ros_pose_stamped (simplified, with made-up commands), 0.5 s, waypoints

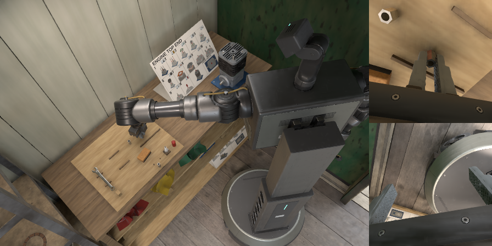R 106 -323 537, 0 0 -100, -97 26 0, 110. L 293 665 887, 0 0 -100, 84 -54 0, 13. Base. Camera -563 411 2332, 52 1 -85, -13 -99 -9
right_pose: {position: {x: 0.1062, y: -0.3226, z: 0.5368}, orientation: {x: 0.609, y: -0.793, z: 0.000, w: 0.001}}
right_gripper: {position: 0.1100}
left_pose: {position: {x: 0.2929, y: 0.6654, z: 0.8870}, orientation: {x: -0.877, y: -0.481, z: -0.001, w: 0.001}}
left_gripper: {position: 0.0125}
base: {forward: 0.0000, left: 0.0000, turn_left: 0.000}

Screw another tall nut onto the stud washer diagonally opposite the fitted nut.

left_pose: {position: {x: 0.2992, y: 0.6557, z: 0.9163}, orientation: {x: -0.864, y: -0.504, z: -0.001, w: 0.001}}
left_gripper: {position: 0.0088}
base: {forward: -0.0001, left: 0.0000, turn_left: 0.000}
